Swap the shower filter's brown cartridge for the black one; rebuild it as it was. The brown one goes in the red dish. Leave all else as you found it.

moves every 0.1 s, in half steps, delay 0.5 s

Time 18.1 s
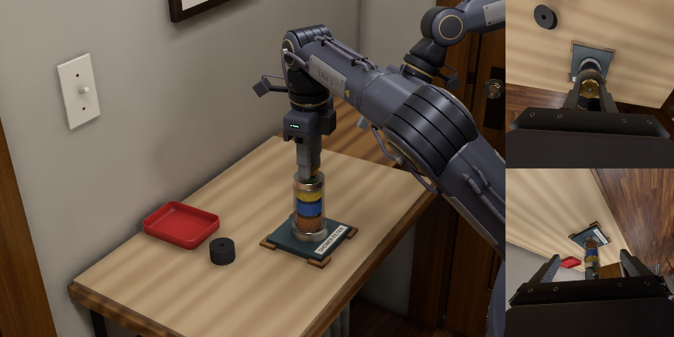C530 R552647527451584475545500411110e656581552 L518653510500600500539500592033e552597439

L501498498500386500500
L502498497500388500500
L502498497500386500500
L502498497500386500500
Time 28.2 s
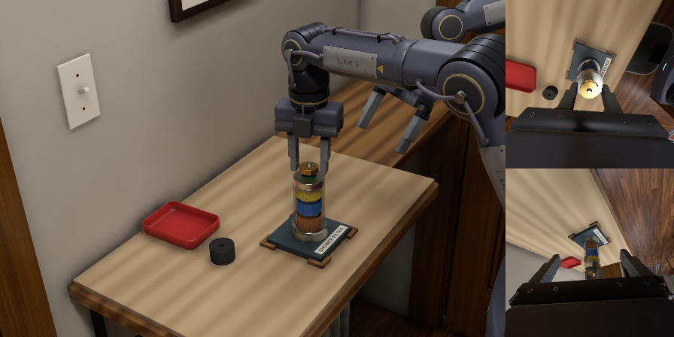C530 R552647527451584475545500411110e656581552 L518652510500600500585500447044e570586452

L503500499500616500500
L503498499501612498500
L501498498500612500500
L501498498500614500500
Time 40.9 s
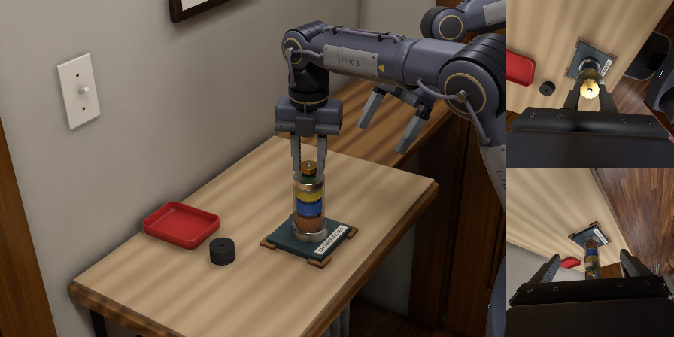C530 R552647527451584475545500411110e656581552 L517651510500600500600500491033e572586454

L501460498
L501448498
R499500497 L498450492500502500500
R484504488501504498500 L479482469500514500500
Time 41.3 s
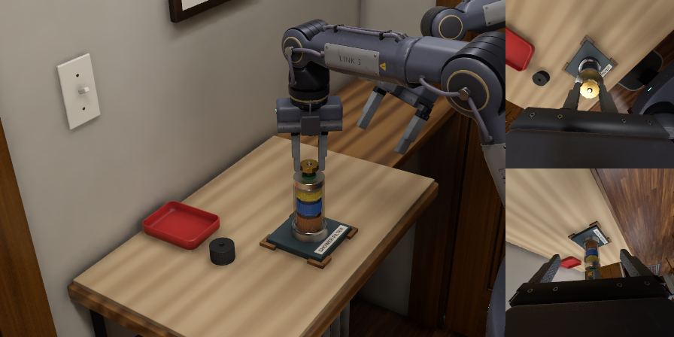C530 R552647527451584475545500411110e656581552 L518651510500600500600500499033e572586454

R463508476501508498462 L458518445500528500500
R437516461500514496500 L446548430500534500500
R421520452500518496500 L444558429500534500500
R414524448502520497500 L448566431500534500500
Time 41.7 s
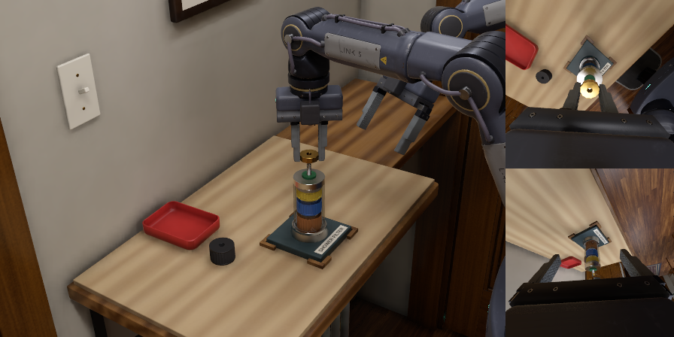C530 R552647527451584475545500411110e656581552 L517644510500600500600500499033e573586454

R418522450502520497500 L454570436500532500500
R432518458501518498500 L456576440500530500500
R453512470501512498500 L459580444499530502500
R477504484500506500500 L459582446499528502500
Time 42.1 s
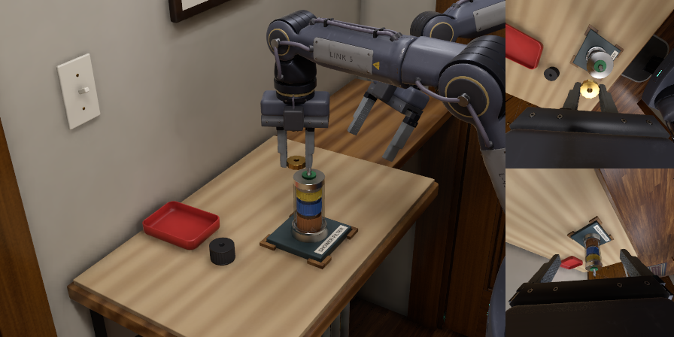C530 R544649523451585478540500408110e647580551 L510646501500600500598500483033e570586450

R493500496 L462582450500526500500
L476572465500516500500
L491556483502508501500
L498528496
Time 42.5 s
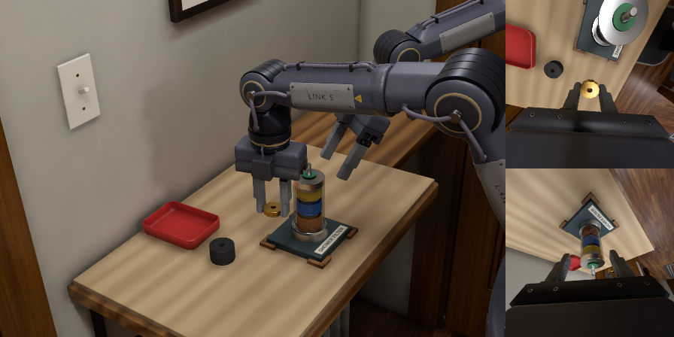C530 R527654513452587486527500404072e628582543 L499662487501600500592499460033e564589445

hold
L502498501499500502500
hold
hold
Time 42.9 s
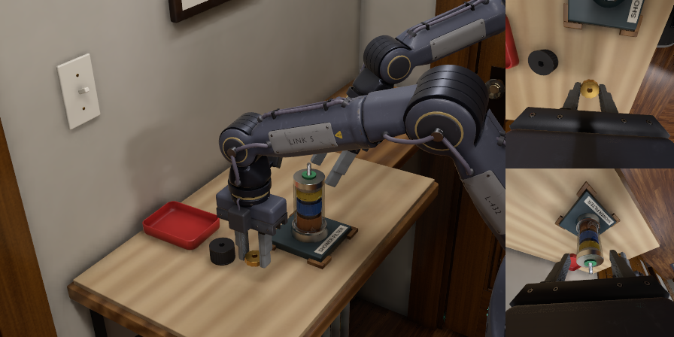C530 R523655511452587488524500403072e625583541 L492679477501600500583499445033e557593443

hold
hold
hold
hold
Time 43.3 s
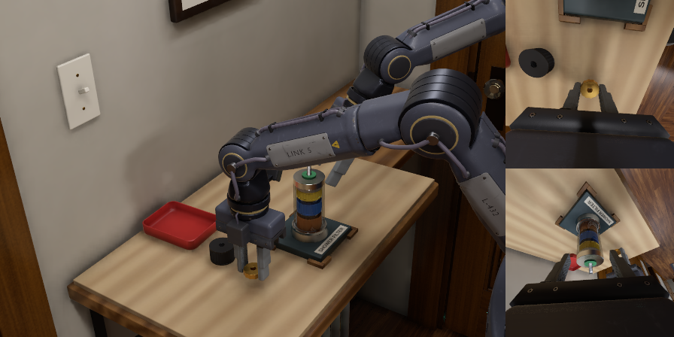C530 R524655511452587488524500403072e625583541 L491683476500600500583500444033e556594443

L502498501
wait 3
R490520497 L503514502
R478542494 L503528502
R471556495 L503532499
R472550496 L501520498500500500516
R483534497 L503508499
R490522497502500501481 L502502501
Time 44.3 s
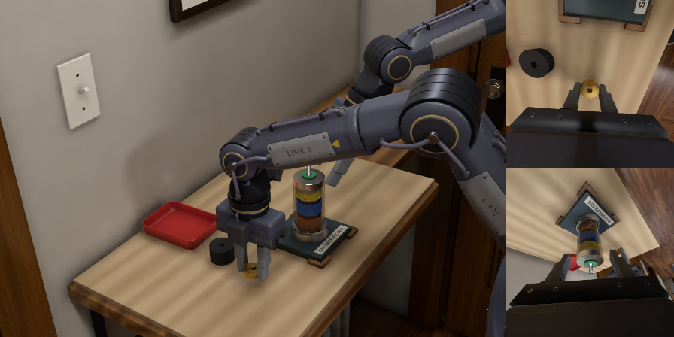C530 R524655511452587488524500403072e625583541 L491683476500600500583500444033e556594444

R497508498
hold
R502498501
hold
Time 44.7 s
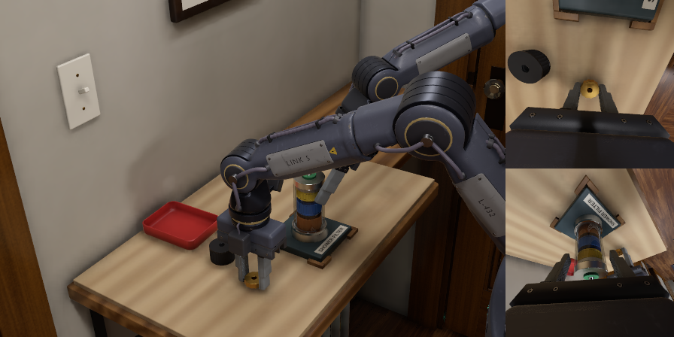C530 R518665510452587488524500403072e617586539 L491688477500600500583500444033e554595444

hold
L503496499
L503476499
L505454499500502500500
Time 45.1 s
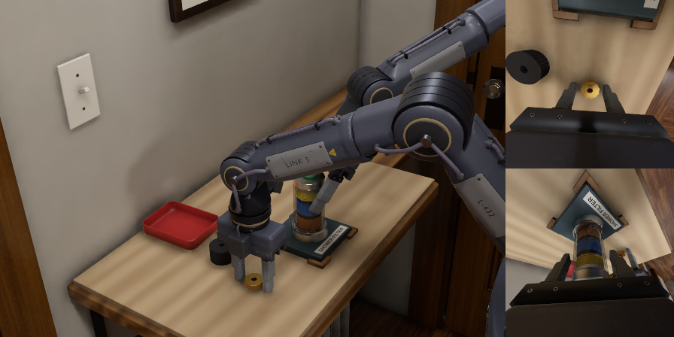C530 R516668509451587488524500403064e615587538 L491689477500600500583500444049e554595445

L508442493500514504500
R502496501 L513442485501526510500
R503478499 L516450479500534512500
R503456499 L517460478500536512500
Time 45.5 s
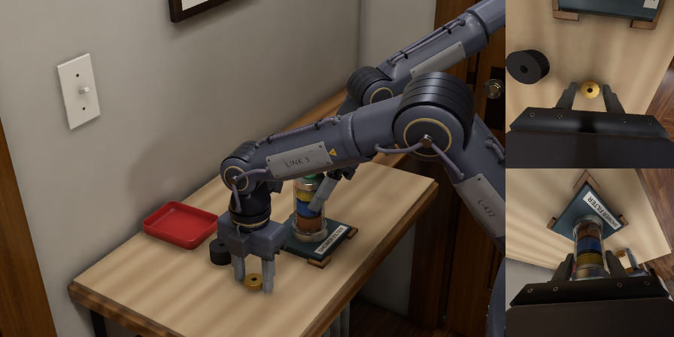C530 R516668509451587488524500403057e615587538 L491688476500600500583500444049e554595445

R503438499 L516466479500536512500
R503430499 L516466479502536513500
R503424499 L518466480500536512500
R502426501 L518466480500536512500
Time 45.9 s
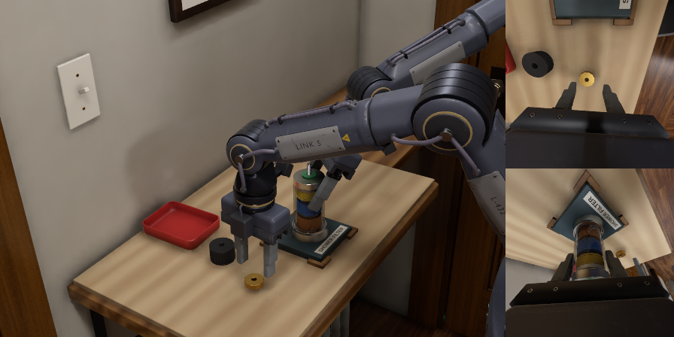C530 R516667510452587488524500403057e615587538 L493677474495600501575504434049e559591441

R502428501 L518466480500536512500
R503426499 L519468483502536513500
R503426499 L520468486502536513500
R502428501 L521470487500534512500
